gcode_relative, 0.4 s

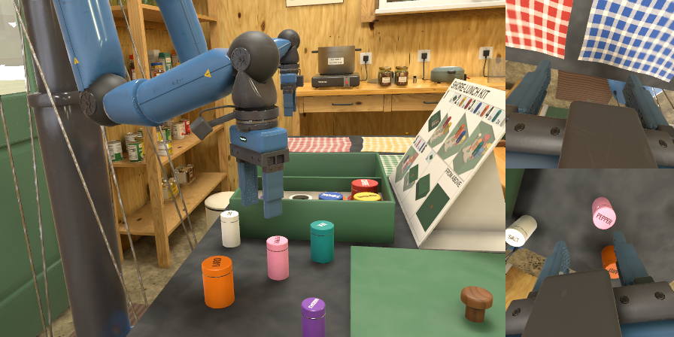R 429 -332 123, 0 1 -100, 68 -73 0, 57. L 387 468 156, 0 0 -100, 0 -100 0, 94. Base. Camera 550 -954 357, -20 94 -27, 98 19 -5

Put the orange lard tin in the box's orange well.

T1 G91 G1 X-38.5 Y-66.7 Z-3.9 A0.0 B-0.1 C-2.7 S57.3
